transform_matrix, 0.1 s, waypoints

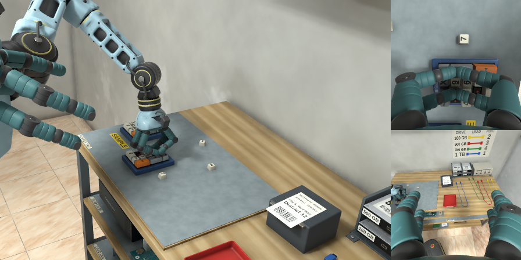R 429 -36 464, 48 74 -47, 84 -55 -1, 112, tips 19 -66 131, 19 66 131, -19 66 131, -19 -66 131. L 208 500 37, 22 -11 -97, -48 -87 -1, 0, tips 19 6 109, 19 -6 110, -19 -6 106, -19 6 106. Base. Camera 805 -400 705, -41 78 -48, 87 49 5
right matrix: 0.266 0.836 0.479 0.429 0.392 -0.548 0.739 -0.036 0.881 -0.009 -0.473 0.464; gripper: 0.112; thumb: 0.019 -0.066 0.131; index: 0.019 0.066 0.131; middle: -0.019 0.066 0.131; ring: -0.019 -0.066 0.131
left matrix: 0.846 -0.484 0.222 0.208 -0.471 -0.875 -0.112 0.500 0.249 -0.010 -0.968 0.037; gripper: 0.000; thumb: 0.019 0.006 0.109; index: 0.019 -0.006 0.110; middle: -0.019 -0.006 0.106; ring: -0.019 0.006 0.106
base: 0.000 0.000 0.000

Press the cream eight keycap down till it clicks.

right matrix: 0.266 0.836 0.479 0.430 0.394 -0.548 0.738 -0.035 0.880 -0.008 -0.476 0.464
left matrix: 0.847 -0.485 0.218 0.209 -0.471 -0.874 -0.115 0.500 0.246 -0.006 -0.969 0.026; thumb: 0.019 0.005 0.109; index: 0.019 -0.003 0.108; middle: -0.019 -0.005 0.107; ring: -0.019 0.004 0.108
